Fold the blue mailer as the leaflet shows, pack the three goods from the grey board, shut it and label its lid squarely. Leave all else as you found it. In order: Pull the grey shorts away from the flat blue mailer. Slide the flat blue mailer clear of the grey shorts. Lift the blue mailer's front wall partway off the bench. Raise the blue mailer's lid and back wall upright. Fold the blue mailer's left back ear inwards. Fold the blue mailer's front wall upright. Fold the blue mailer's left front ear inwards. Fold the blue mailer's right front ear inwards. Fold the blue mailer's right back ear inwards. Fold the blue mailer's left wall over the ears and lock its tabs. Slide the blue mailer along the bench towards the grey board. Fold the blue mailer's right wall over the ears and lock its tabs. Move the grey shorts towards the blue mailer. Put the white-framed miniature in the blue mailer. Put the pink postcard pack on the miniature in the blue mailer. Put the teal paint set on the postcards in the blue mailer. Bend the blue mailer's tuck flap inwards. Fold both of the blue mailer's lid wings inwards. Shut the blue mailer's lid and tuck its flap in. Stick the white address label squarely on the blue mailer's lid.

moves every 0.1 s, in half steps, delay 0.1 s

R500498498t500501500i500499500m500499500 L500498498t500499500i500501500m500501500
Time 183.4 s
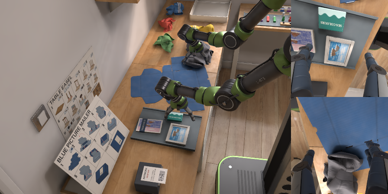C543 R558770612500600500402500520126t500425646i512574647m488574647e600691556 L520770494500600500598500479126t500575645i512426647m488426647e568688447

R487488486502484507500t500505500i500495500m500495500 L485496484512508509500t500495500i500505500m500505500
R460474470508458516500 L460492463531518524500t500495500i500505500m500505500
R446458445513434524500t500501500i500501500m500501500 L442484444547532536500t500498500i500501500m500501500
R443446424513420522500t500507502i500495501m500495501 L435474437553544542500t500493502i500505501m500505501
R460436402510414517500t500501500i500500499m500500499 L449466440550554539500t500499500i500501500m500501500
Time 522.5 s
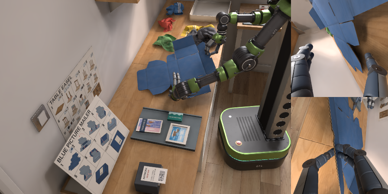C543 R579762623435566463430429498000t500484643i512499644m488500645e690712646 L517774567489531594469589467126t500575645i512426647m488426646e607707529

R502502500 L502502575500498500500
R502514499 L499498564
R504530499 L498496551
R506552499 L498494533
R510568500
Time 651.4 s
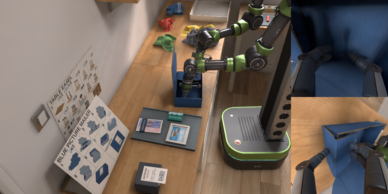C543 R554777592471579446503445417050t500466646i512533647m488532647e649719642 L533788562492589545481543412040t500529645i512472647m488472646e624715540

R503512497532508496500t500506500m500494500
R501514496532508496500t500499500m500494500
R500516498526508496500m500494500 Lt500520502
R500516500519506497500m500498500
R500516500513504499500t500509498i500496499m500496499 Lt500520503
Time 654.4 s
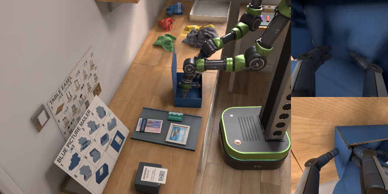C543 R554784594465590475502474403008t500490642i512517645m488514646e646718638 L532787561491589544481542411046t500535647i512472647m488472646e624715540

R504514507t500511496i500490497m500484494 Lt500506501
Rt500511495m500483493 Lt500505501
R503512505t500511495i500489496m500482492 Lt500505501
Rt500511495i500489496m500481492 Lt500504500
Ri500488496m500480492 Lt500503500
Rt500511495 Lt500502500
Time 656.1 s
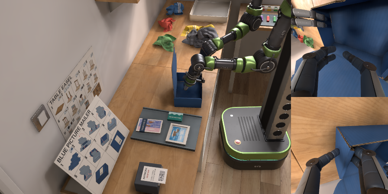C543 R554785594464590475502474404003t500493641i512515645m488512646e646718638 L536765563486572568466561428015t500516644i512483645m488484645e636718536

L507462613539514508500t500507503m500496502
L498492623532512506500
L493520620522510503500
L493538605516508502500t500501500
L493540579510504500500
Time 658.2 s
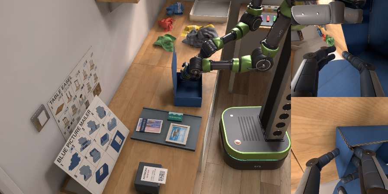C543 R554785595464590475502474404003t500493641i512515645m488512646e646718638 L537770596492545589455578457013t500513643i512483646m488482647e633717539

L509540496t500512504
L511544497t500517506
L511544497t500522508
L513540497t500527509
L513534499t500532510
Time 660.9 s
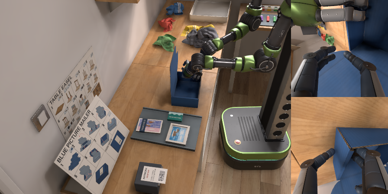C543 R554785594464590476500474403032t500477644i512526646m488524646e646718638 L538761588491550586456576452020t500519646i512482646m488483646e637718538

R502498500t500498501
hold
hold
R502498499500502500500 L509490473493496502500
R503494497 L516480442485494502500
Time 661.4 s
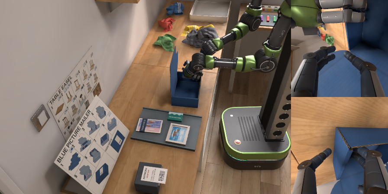C543 R554785594465590476500474403040t500471645i512528647m488528646e646718638 L538761587491550586456576451020t500519646i512482646m488482646e637718537

R503482497 L524472409476490504500
R503464497500502500500 L527468391472488503500
R503442497 L525472381474488506500
R502424499 L523480374478490507500
R500414498 L520488371481490510500
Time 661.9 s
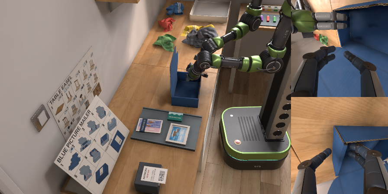C543 R555780593464590476499474403040t500471645i512528647m488528646e646718638 L542756570484561577458566438020t500519646i512482646m488482646e644719536

R500414500 L516494368483492510500
R500438500 L516496368485492511500
R502466500 L514496368485492511500
L514496369487492511500
L514496376487492509500
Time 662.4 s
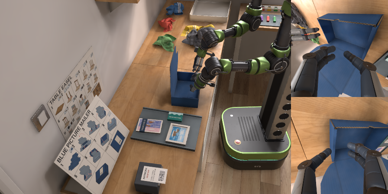C543 R555766593464590476498474403040t500471645i512528647m488528646e645718637 L544755543475568569458556429020t500519646i512482646m488482646e650719535

L512498410
hold
L504500484496500501500
L502498499498500501500
hold
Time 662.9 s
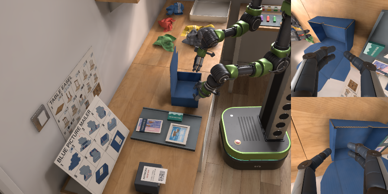C543 R555765593464590476498474403040t500471645i512528647m488528646e645718637 L546755526470571564458550425020t500519646i512482646m488482646e650719535

hold
hold
hold
R503496503 L501498502
R505494503
hold
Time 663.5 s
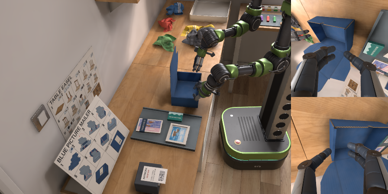C543 R555765593464590476498474403040t500471645i512528647m488528646e645718637 L546755527469571564458550424020t500519646i512482646m488482646e650719535

hold
hold
R502494507t500499500i500501500m500501500
R510470533t500490500i500510500m500509500
R519442566t500485500i500515500m500515500
R528430595
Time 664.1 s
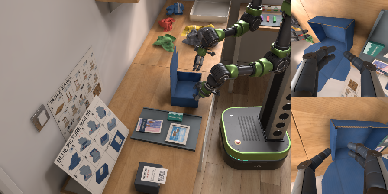C543 R555764594464590476498474403045t500469645i512530647m488530646e646718638 L546755527469571564458550424020t500519646i512482646m488482646e650719535

R534434613500502500500
R540452623499502498500
R543466628499504498500m500501500
R546478631499504496500
R548480631
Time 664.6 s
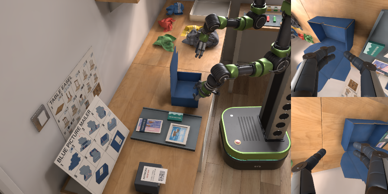C543 R562752616465590476497473404069t500456645i512543647m488543646e657719646 L546754527469571564457550424020t500519646i512482646m488482646e650719535

R547482633501504496500
R547482633501504496500
R547482633499504496500
R547482633499504496500
R547484633501504496500
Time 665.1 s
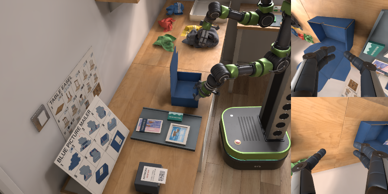C543 R571749643467591475494472404070t500456645i512543647m488543646e671718647 L546754527469571564457550424020t500519646i512482646m488482646e650719535

R547486633501504496500
R545494635503504495500
R543502634506504493500
R541510636506502491500
R538512629506502491500
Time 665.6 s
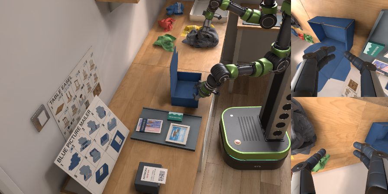C543 R581746670470592476491472404070t500456645i512543647m488543646e673718641 L546754527469571564458550424020t500519646i512482646m488482646e650719535

R528510594
R518506554505502497500
hold
hold
hold
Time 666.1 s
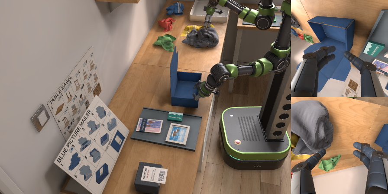C543 R586748687473594479489475404070t500456645i512543647m488543646e669718639 L546754527469571564458550424020t500519646i512482646m488482646e650719535

hold
hold
R503524521
R504548542502500499500
R506568559
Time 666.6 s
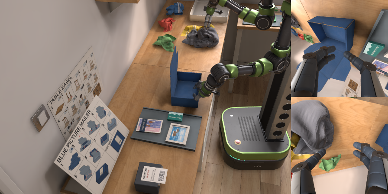C543 R586749688473594479489476404070t500456645i512543647m488543646e669718639 L546754527469571564458550424020t500519646i512482646m488482646e650719535

R507572564503500497500
R506572551
R506572534
R504570517
R504568507
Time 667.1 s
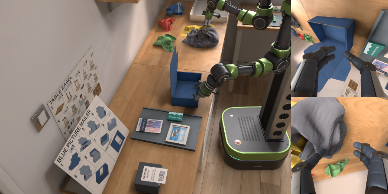C543 R587763699475595480489477403070t500456645i512543647m488543646e666719640 L546754527469571564458550424020t500519646i512482646m488482646e650719535

R503566505
R503566503
R503568503
R503564503
R501546502
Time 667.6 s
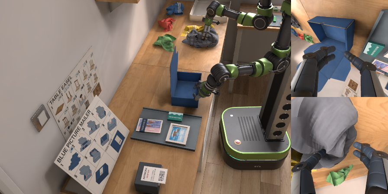C543 R587777700475595480489477403070t500456645i512543647m488543646e666719639 L546754527469571564458550424020t500519646i512482646m488482646e650719535

R502524500
hold
hold
hold
Rt500502500i500498500m500498500
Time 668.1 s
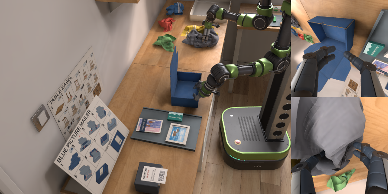C543 R587783700475595481489478403070t500456645i512543647m488543646e666719640 L546755527469571564458550424020t500519646i512482646m488482646e650719535

Rt500505500i500495500m500495500
Rt500505500
Rt500505500i500495500m500495500
Rt500505500i500495500m500495500
Rt500505500i500495500m500495500
Rt500505500i500495500m500495500
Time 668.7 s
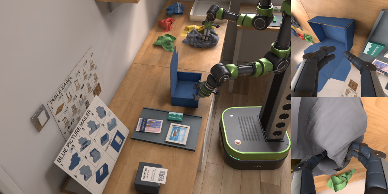C543 R587783700475595481489478403057t500462645i512536647m488536646e666719640 L546754527469571564458550424020t500519646i512482646m488482646e650719535

Rt500505500i500495500m500495500
Rt500505500i500495500m500495500
Rt500505500i500495500m500495500
Ri500495500m500495500
Rt500505500i500495500m500495500
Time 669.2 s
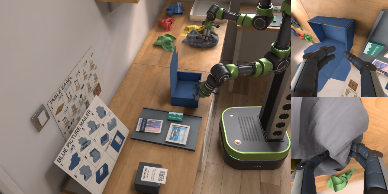C543 R587783700475595481489478403045t500467645i512530647m488529646e666719640 L546754527469571564458550424020t500519646i512482646m488482646e650719535

Ri500495500m500495500
Rt500505500i500494500m500495500
Ri500494500m500495500
Rt500505500i500494499m500495500
Ri500494499m500495500
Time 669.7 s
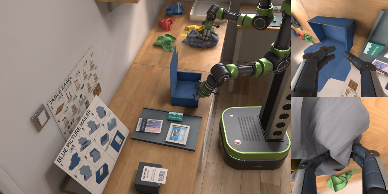C543 R587783700475595481489477403035t500472645i512525647m488522647e666719640 L546754527469571564458550424020t500519646i512482646m488482646e650719535

Rt500505500i500494499m500495500
Rt500505500m500495500
Rt500505500i500495500m500495500
Rt500505500i500495500m500495500
Rt500505500i500494500m500494500
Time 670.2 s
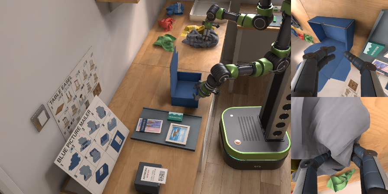C543 R587783700475595481489477403025t500477646i512520647m488516647e666719640 L546754527469571564458550424020t500519646i512482646m488482646e650719535

Rt500506500i500493500m500494500
Rt500506499i500493499m500494499
Rt500507499i500492499m500493499
Rt500501499i500492499m500493499
Ri500492499
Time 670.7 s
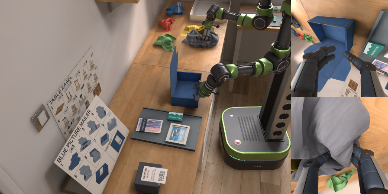C543 R587783700475595481489477403015t500481646i512515648m488510647e666719640 L546754527469571564458550424020t500519646i512482646m488482646e650719535

Ri500492498m500493499
Ri500491499
Rt500501500m500493500
Ri500492499m500494499
Rt500508498i500492496m500493497
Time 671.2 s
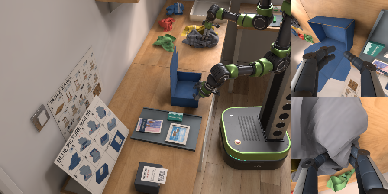C543 R587783700475595481489477403013t500477646i512510649m488505648e666719640 L546755527469571564458550424020t500519646i512482646m488482646e650719535

Rt500518494i500485493m500487493
R502502500t500526488i500480489m500482489
Rt500524489i500481490m500482490
Rm500483491
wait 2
R500474500
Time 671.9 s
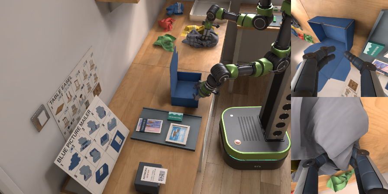C543 R587783700475595481489477403004t500483644i512506647m488502646e666719640 L546754527469571564458550424020t500519646i512482646m488482646e650719535

R500448498500500502500
R501426496499500504500
R501418496499500506500
R503414497497500505500
R501412494497500505500
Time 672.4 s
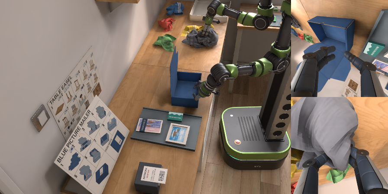C543 R587772700473594480489477403003t500483644i512506646m488502646e667719639 L546754527469571564458550424020t500519646i512482646m488482646e650719535

R500406492498500508500
R497402489497498512500
R495396486499498514500t500520491
R494394484498498516500
R493394478497498520500
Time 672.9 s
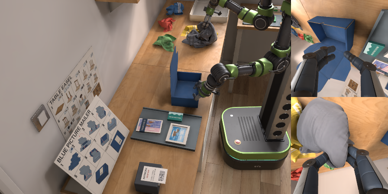C543 R586753698466592479491475404003t500483644i512505646m488502646e667719638 L546754527469571564458550424020t500519646i512482646m488482646e650719535

R492398473494498523500
R491400469493496527500
R490400467495496530500
R488400466494494532500
R488404466495496530500
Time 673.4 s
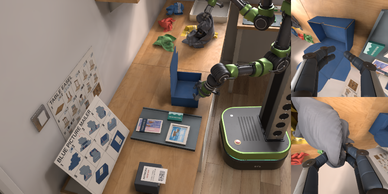C543 R583732692451584476498471404003t500483644i512505646m488502646e667718637 L546754527469571564458550424020t500519646i512482646m488482646e650719535

R492430475495496521500
hold
hold
hold
hold
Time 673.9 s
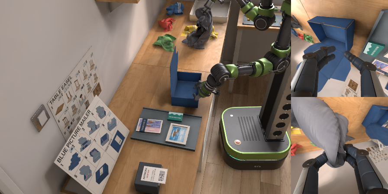C543 R581721688442577473503469405003t500484644i512505646m488502646e667718637 L546755527469571564458550424020t500519646i512482646m488482646e650719535

hold
hold
R492500473
R482500446
R476502422
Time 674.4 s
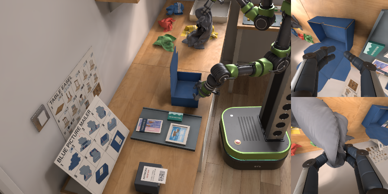C543 R581721687443577473503469405003t500484644i512505646m488502646e668718637 L546754527469571564458550424020t500519646i512482646m488482646e650719535

R474502415
R472502413
R472502415
R473508417
R475512420499500498500
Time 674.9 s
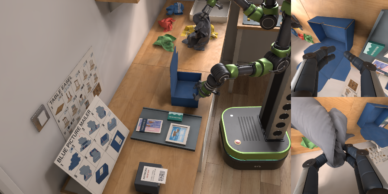C543 R574722670443577473503469405003t500484644i512505646m488502646e675718638 L546754527469571564458550424020t500519646i512482646m488482646e650719535

R477518424499500496500
R477520426499500494500
R478524429499500494500
R478526429498500493500
R480528431498500491500
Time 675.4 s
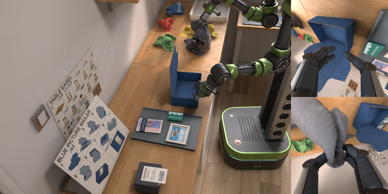C543 R569726654445579473502469405003t500484644i512505646m488502646e676718643 L546755527470571564458550424020t500519646i512482646m488482646e650719535

R480532437500500490500
R484540449501500486500
R486548457502500484500
R486554464502502482500
R487552468502502482500
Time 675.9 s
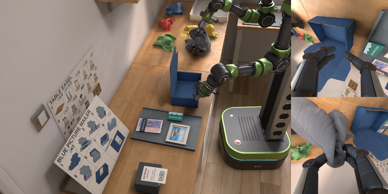C543 R565735643452584474499469405003t500484644i512505646m488502646e671718647 L546754527469571564458550424020t500519646i512482646m488482646e650719535

R493538480
hold
hold
R502500499
hold
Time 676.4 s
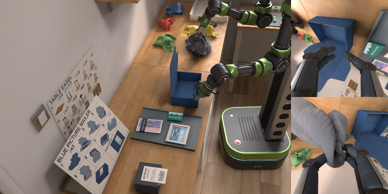C543 R564741640457587475496470405003t500484644i512505646m488502646e667719647 L546755527469571564458550424020t500519646i512482646m488482646e650719535

hold
hold
R503524503501500494500
R505548503502502490500
R505570503503502486500
R507576504503502486500
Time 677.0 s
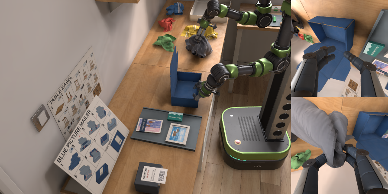C543 R564746640460588476495471404003t500484644i512505646m488502646e666719647 L546755527469571564458550424020t500519646i512482646m488482646e650719535

R507580504503502486500
R507578506503502486500
R507576504503502486500
R507572504503500488500
R507570504502500490500
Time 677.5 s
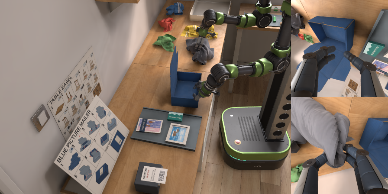C543 R565762641469592478491474404003t500484644i512505646m488502646e666719647 L546754527469571564458550424020t500519646i512482646m488482646e650719535

R507568504504500491500
R507566504504502493500
R507562504504502493500
R505546503
hold
